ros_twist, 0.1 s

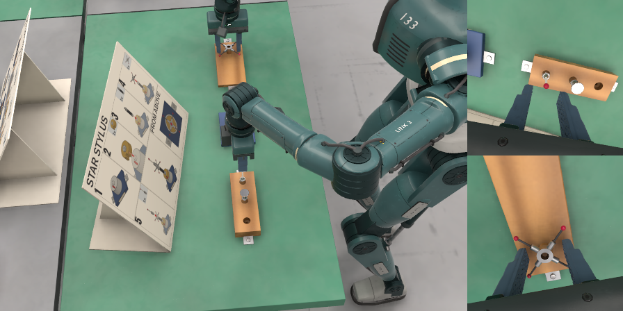R 496 -272 33, 0 0 -100, 100 1 0, 46. L 490 191 116, 0 0 -100, -2 100 0, 34. Base. Camera 536 1061 1310, -2 -59 -80, -100 6 -2

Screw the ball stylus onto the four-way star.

right_twist: {linear: {x: 0.005, y: 0.001, z: -0.003}, angular: {x: 0.00, y: 0.00, z: 0.00}}
right_gripper: {position: 0.026}
left_twist: {linear: {x: 0.000, y: 0.000, z: 0.000}, angular: {x: 0.00, y: 0.00, z: 0.00}}
left_gripper: {position: 0.034}
cmd_vel: {linear: {x: 0.000, y: 0.000}, angular: {z: 0.00}}
